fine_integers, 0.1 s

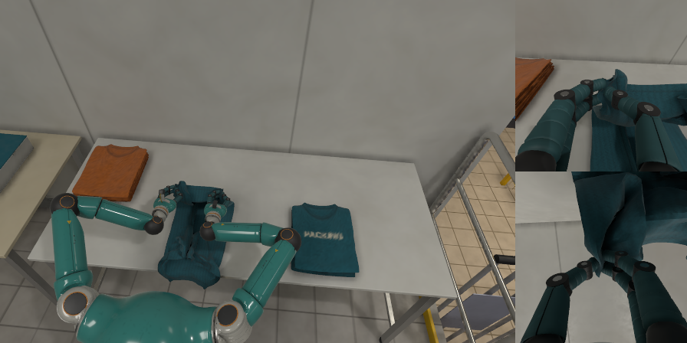R 638 -95 177, 96 1 -28, -2 100 -1, 0, tips 0 -10 146, 12 9 146, -12 6 147. L 637 110 181, 96 -1 -28, -1 -100 1, 0, tips 0 12 144, 12 -1 146, -12 -2 145. Base. Camera -238 -303 1332, 67 4 -74, 10 -99 4
63833,-9534,17745,-253,18527,-4,44,0,-1022,14622,1151,851,14633,-1152,614,14730,63683,10957,18087,25038,-48,18797,0,0,1196,14417,1152,-134,14644,-1152,-154,14528,0,0,0

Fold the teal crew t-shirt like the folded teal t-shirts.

63792,-9583,17756,-245,18531,-1,0,0,2126,12651,1152,-1545,13432,-1151,-1876,13298,63667,10905,18105,25043,-59,18797,0,0,-1491,12805,1152,2151,13245,-1152,1820,13352,-5830,-96,-15
